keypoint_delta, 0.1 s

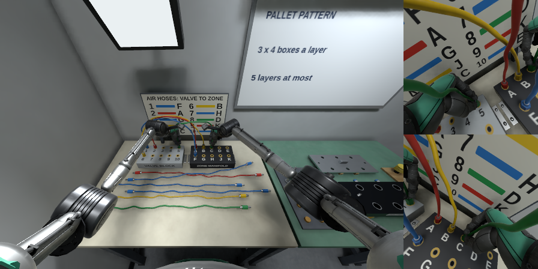R 59 533 545, -18 98 -3, -8 1 100, 3, tips 15 35 124, 24 51 125, 6 55 125, -10 41 60, -21 40 55. L -133 531 545, 19 98 -2, -8 -1 -100, 1, tips 15 -36 125, 23 -50 126, 6 -54 126, -10 -41 60, -21 -40 54. Base. Head 0 40. Camera 616, 0 65 76, 100 0 0

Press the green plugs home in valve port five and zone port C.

R500499500500501504501501495t500503500i499497499m499497498r500500500l500500500 L500499500500501504499501495t501494499i499502499m500503498r500500501l500500501 B500500500
